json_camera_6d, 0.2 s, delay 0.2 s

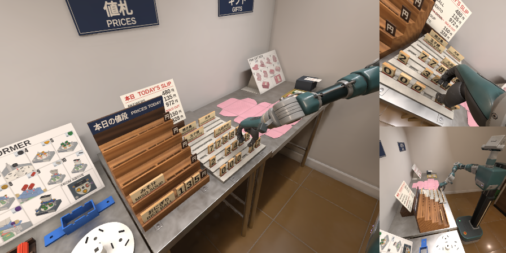R 231 62 718, 2 78 62, -64 -47 61, 22, tips 15 28 125, 23 65 125, 6 65 125, -10 40 66, -22 39 60. Base. Camera 519, -9 -84 -54
{"arm": {"position": [0.231, 0.062, 0.718], "rotation": [-0.771, 0.405, -0.491, -0.637, -0.469, 0.612], "gripper": 0.022, "thumb": [0.015, 0.028, 0.125], "index": [0.023, 0.065, 0.125], "middle": [0.006, 0.065, 0.125], "ring": [-0.010, 0.040, 0.066], "little": [-0.022, 0.039, 0.060]}, "base": [0.000, 0.000, 0.000]}

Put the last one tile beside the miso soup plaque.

{"arm": {"position": [0.269, 0.057, 0.744], "rotation": [-0.771, 0.405, -0.491, -0.636, -0.469, 0.613], "gripper": 0.022, "thumb": [0.015, 0.028, 0.125], "index": [0.023, 0.065, 0.125], "middle": [0.006, 0.065, 0.125], "ring": [-0.010, 0.040, 0.066], "little": [-0.021, 0.039, 0.060]}, "base": [0.000, 0.000, 0.000]}
